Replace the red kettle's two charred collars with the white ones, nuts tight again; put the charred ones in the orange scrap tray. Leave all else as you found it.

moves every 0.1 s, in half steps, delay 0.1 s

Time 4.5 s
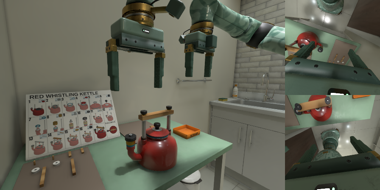C507 R548499362500600499579500562110e615458384 L498505325500600501421500438110e459460264

hold
R508500504
R519500513
R539498529 L502498499
R558498544
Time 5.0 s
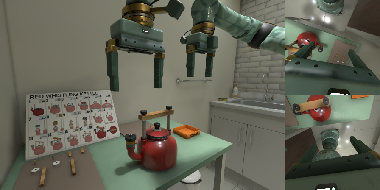C507 R551499365500600499579500562110e620458384 L498505325500600501421500438110e459460264

R572500554
R576500560
R577498561
R578498561 L499500498
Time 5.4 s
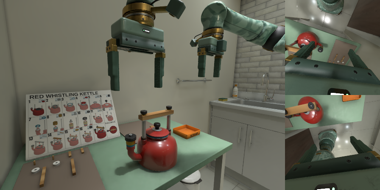C507 R567499377500600499579501562110e637461383 L498505325500600501421500438110e459460264

R569500551
R547500535e549484476
R531500524e536440455
R522498516e528420443
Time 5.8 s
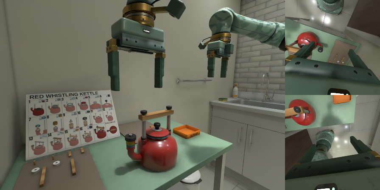C507 R578499386501600499578500562110e649458378 L498505325500600501421500438110e459460264

R513496508e516446459
Re505480484
hold
R501500502500500500500
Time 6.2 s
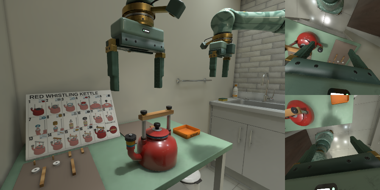C507 R580499387501600500579500562110e651451372 L498505325500600500421500438110e459460264

hold
hold
B502497499
B505491498
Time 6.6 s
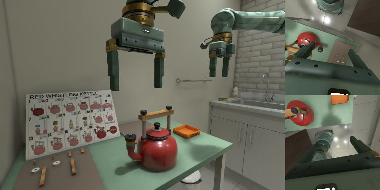C507 R580499387501600500579500562110e651451373 L498505325500600501421501438110e459460265

B509484497
B514477496
B517471494
B520466493
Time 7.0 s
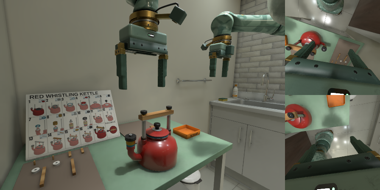C507 R585499397501600500579500561110e656451382 L503505336500600501420501439110e463460276

B522462492
B525458491
B526455491
B528453490
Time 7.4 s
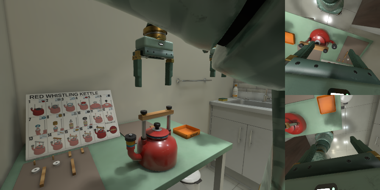C507 R596499416501600500581500559110e667451398 L512505356500600501419501441110e471460297

B528452490
B528452490
B527453491
B525456491
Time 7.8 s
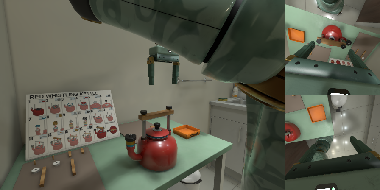C507 R609499437500600499583500556110e679451417 L523505380500600500417500444110e480460322

B524459492
B522464492
B519468493
B515473495
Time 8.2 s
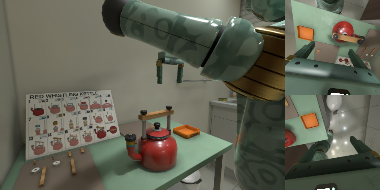C507 R620499454500600499584500554110e689451432 L533505398500600500416500446110e488460341

B511480496
B507487497
B504494499
hold
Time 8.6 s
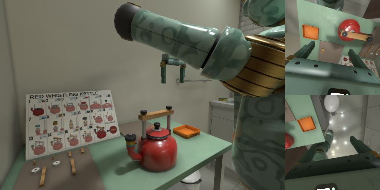C507 R624499460500600499584500554110e693451438 L537505405500600500416500446110e492460348

hold
hold
hold
hold
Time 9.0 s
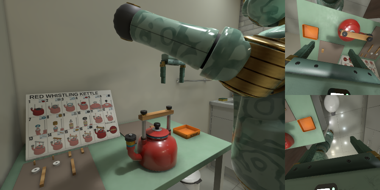C507 R624499459500600500584500554110e693451438 L536505405500600501416500446110e491460348

hold
hold
R501490497e498476488 L501490497e503488497
R503474497e498448475 L501474497e508466491
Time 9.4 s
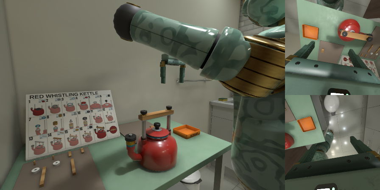C507 R624498459501600499584500554110e693450437 L536504405500600500416500446110e492459348

R504454494503502501500e502434472 L501458497e511450488
R506444492503502503500e507442477 L503452497e511446490
R506446492e510452484 L502458499e510450493
R504464494503500501500e508464491 L501472502e506464494
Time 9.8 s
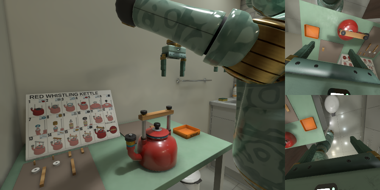C507 R625489458499600501585500553110e693440432 L536496404500600501416500446110e493451346

R501484497 L499488503e501482496
hold
hold
hold
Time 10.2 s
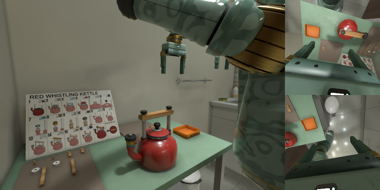C507 R625486458499600502585500553110e694435431 L536494405500600501416500446110e494446346

hold
L499498498
L487504494
L462514485501498504500
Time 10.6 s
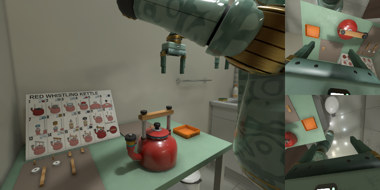C507 R625486458499600502585500553110e694435431 L535494405500600501416500446110e494446345

L431528468502496506500e474506445
L406540449500496506500e468508420
L393552429500498506500e464520400
L397562416e467530391
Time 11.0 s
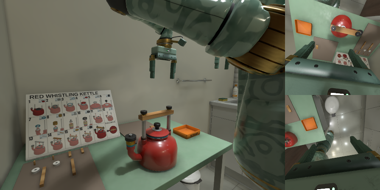C507 R625486458499600502585500553110e694435431 L517503395496600501417497444110e487449329

L414568408498500501500e473538389
R502498499 L437570409497502497500e479546397
L462564420498504494500e489544413
L480548439498504494500e496534434
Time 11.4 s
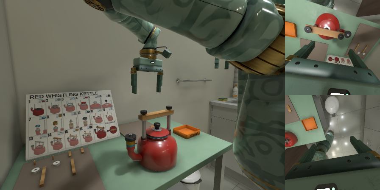C507 R625486458499600502585500553110e694435431 L503517377498600501416499446110e482458307

L493530465499502496500e498522461
L498512486e500508485
hold
hold
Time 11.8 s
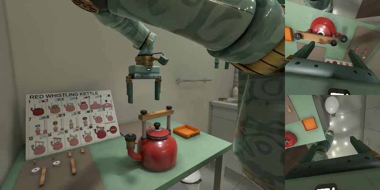C507 R625486458499600502585500553110e694435431 L502521372500600500416500446110e482461302

hold
L499508496500514500460
L496518495499526498460
L496538493499526498460
L496554495500518500467
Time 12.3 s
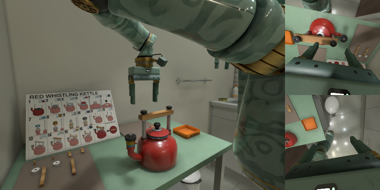C507 R625486458499600502585500553110e694435431 L501523372500600500410500457070e482463302

L499548498500510500500
L500530500
L502512499
hold
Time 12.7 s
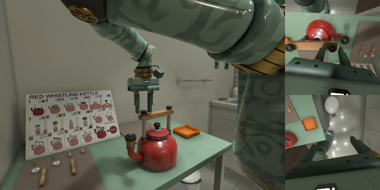C507 R625486458499600502585500553110e694435431 L501532371500600499407500463038e481465303

hold
L500500500503500501462
hold
L500500500500500500500
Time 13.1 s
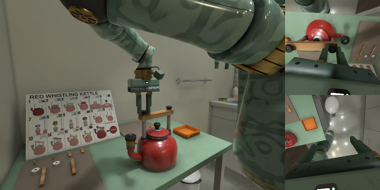C507 R625486458499600502585500553110e694435431 L501532371500600500407500463024e481466302

hold
hold
hold
L500500500500454500500
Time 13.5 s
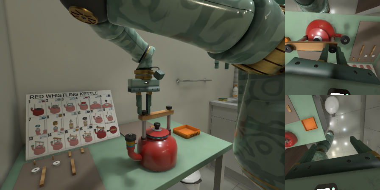C507 R625486458499600502585500553110e694435431 L501532371500600500407500463024e481466302

L500500500500408500500
L500500500500386500500e500504500
L500500500498384501500
L500498500498386501500
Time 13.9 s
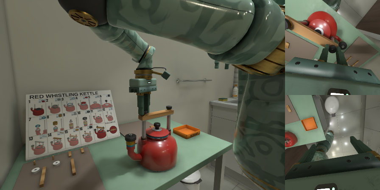C507 R625486458499600502585500553110e694435431 L501532371500600500457500410024e481467302

L499498498498386501500
L499498498498386501500
L499498498498384501500
L499498498498386501500e499504504
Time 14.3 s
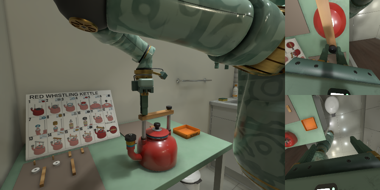C507 R625486458499600502585500553110e694435431 L501532371500600501527500404024e480469302

L499498498498386501500
L499498498498386501500
L499498498498384501500
L499498498498386501500e499500498
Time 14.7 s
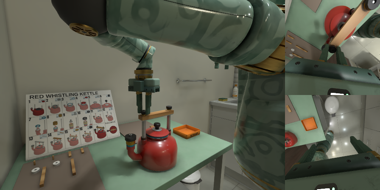C507 R625486458499600502585500553110e694435431 L501532371500600500590500456024e480470302

L499498498498386501500
L499498498498386501500
L499498498500386500500
L501498497500386500500
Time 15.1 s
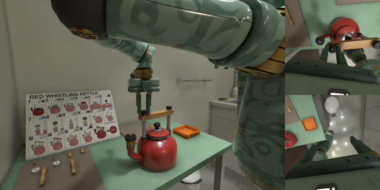C507 R625486458499600502585500553110e694436431 L501532371500600500589500546024e480472302

L501498497498386501500
L501498497498384501500e498504501
L501498497498386501500
L502498499498386501500
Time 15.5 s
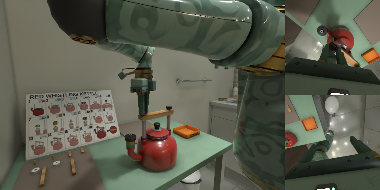C507 R625485458499600502585500553110e694435431 L501532371500600501526499597024e480474301

L502498499498386501500
L502498499498386501500e497502503
L502498499498384501500
L502498499498386501500
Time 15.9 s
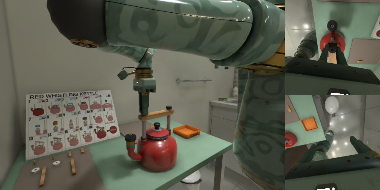C507 R625486458499600502585500553110e694435431 L501532371500600500446500584024e480475302

L500498500500386500500
L500498500500386500500e498502501
L500498500500394500500
L500498500500432500500
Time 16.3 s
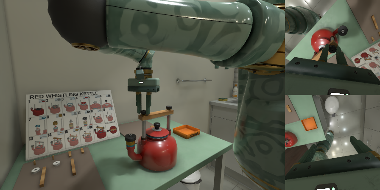C507 R625486458499600502585500553110e694435431 L501532371500600500402500518024e479476302

L500498500500474500500
hold
hold
L500498500500546500510
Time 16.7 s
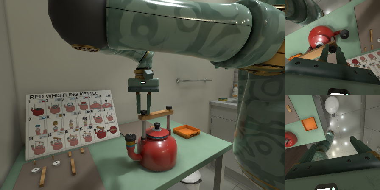C507 R625486458499600502585500553110e694435431 L501532371500600500400500507024e479476302

L500498500500592500509
L500498500499612498500
L502500499499616498500
Re502500499 L502500499500614500500e502488499
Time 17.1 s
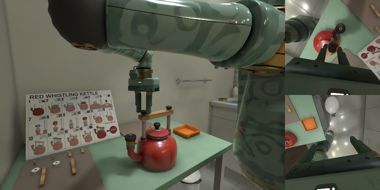C507 R625486458499600502585500553110e694435431 L501532371500600500431500572033e479476302

L500500500502614499500
L500498500502614499500
L499500498500614500500
L499500498500614500500
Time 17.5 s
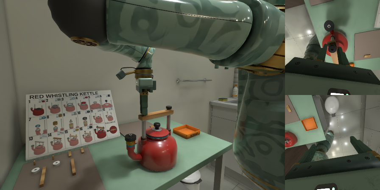C507 R625486458499600502585500553110e694435431 L501532371500600500507500600033e480474302

L500500500500614500500e502488499
L502498499502614499500
L502498499502614499500
L500500500500614500500
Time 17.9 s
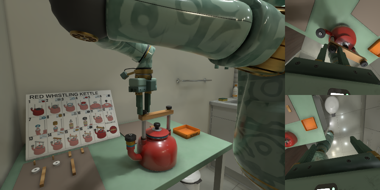C507 R625486458499600502585500553110e694435431 L501532371500600500578500562033e480472302

L500500500500614500500
L500498500502614499500e503490501
L502498499502614499500
L501500497500614500500
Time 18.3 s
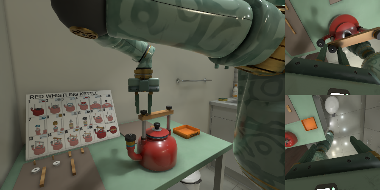C507 R625486458499600502585500553110e694435431 L501532371500600500599500484033e480470302

L499500498500614500500
L500498500499616498500e502486499
L500498500499614498500
L500498500500614500500
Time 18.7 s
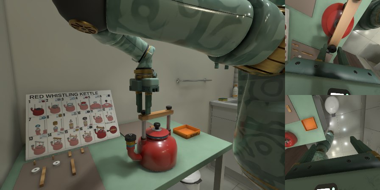C507 R625486458499600502585500553110e694436431 L501532371500600500555500416033e480469302

L502500499502614499500
L502500499502614499500
L499500498500614500496
L499500498500614500500e503484501
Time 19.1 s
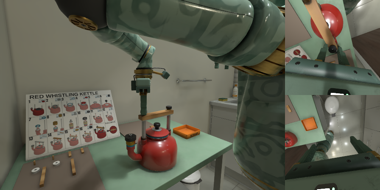C507 R625486458499600502585500553110e694435431 L501532371500600500475500403029e481468302

L500500500500606500496
L500498500500568500500
L502498499500526500496
hold
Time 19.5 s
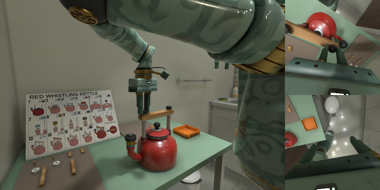C507 R625486458499600502585500553110e694435431 L501532371500600500430500428025e481466302

L502498499500500500496
hold
L502498499500500500505
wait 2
L502498499500454500500
L502498499500406500500
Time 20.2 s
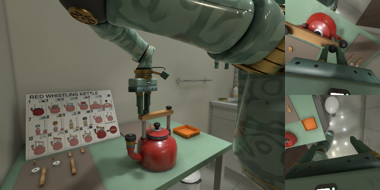C507 R625486458499600502585500553110e694435431 L501532371500600500439500420025e481466302

L502498499500386500500
L502498499500386500500
L502498499498388501500
L502498499498386501500
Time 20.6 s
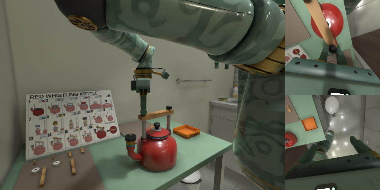C507 R625486458499600502585500553110e694435431 L501532371500600500517500401025e480469302

L502498499500384500500e500504500
L500498500500386500500
L500498500500386500500
L500498500500386500500
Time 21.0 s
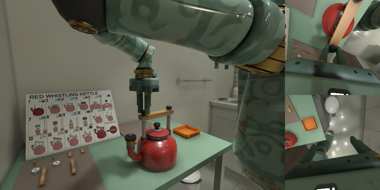C507 R625486458499600502585500553110e694435431 L501532371500600500585500447025e480470302

L500498500498386501500
L500498500498386501500e499502504
L500498500500386500500
L500498500500384500500
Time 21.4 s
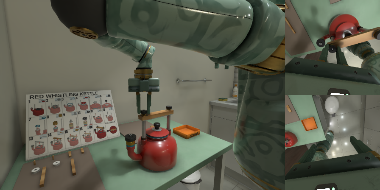C507 R625486458499600502585500553110e694435431 L501532371500600500596500527025e480471302

L500498500500386500500
L500498500498386501500
L500498500498386501500e500500500
L500498500498386501500
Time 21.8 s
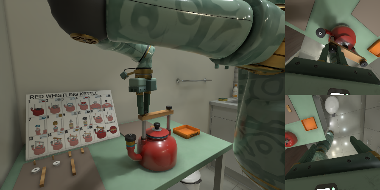C507 R625486458499600502585500553110e694435431 L501532371501600500545500589025e480473302

L500498500499386503500
L500498500499386503500
L500498500498386501500
L500498500500384500500
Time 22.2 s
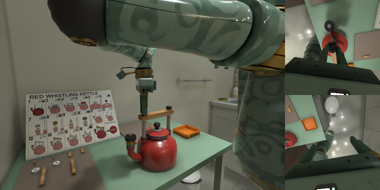C507 R625486458499600502585500553110e694435431 L501532371500600500465500594025e480475302

L500498500500384500500e498502501
L500498500498386501500
L500498500498386501500
L500498500498394501500
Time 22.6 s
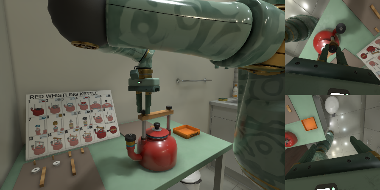C507 R625486458499600502585500553110e694435431 L501532371500600500407500536025e479476302

L500498500500432500500
L500498500500474500500
hold
hold
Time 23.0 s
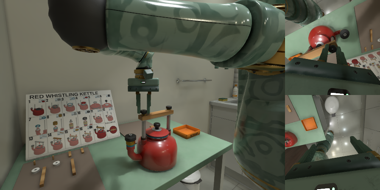C507 R625486458499600502585500553110e694435431 L501532371500600500400500507025e479477302

L500498500500546500510
L500498500502592499508e500490500
L500498500502614499500
L501498497500616500500
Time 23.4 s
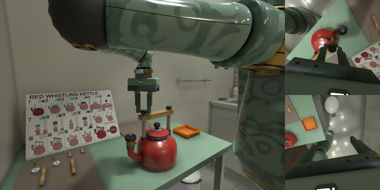C507 R625486458499600502585500553110e694435431 L501532371500600500417500556033e480475302

L501498497500616500500
L502500499500614500500
Re498500501 L500500500500614500500e501488502
L500500500500614500500
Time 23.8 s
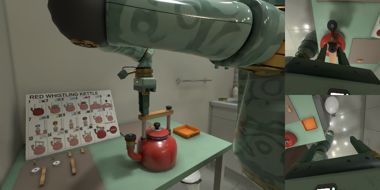C507 R625486458499600502585500553110e694435431 L501532371500600500486500599033e480474302

L499498498500614500500
L501500497500614500500
L502500499502614499500
L500498500502614499500e503490501
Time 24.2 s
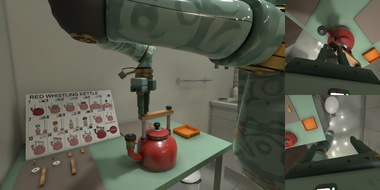C507 R625486458499600502585500553110e694435431 L501532371500600500564500577033e480473302

L500498500500614500500
L500500500500614500500
L500500500499614498500
L499498498499614498500e502490499
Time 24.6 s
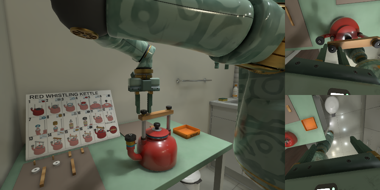C507 R625486458499600502585500553110e694435431 L501532371500600500600500505033e480471302

L501498497502614499500
L502498499502614499500
L502500499500614500500
L500500500500614500500e502486499
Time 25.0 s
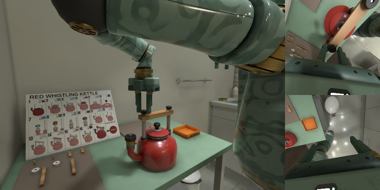C507 R625486458499600502585500553110e694435431 L501532371500600500571500429033e480470302

L500500500500614500500
L500498500500614500500
L500498500499614498500
L499500498501616497496
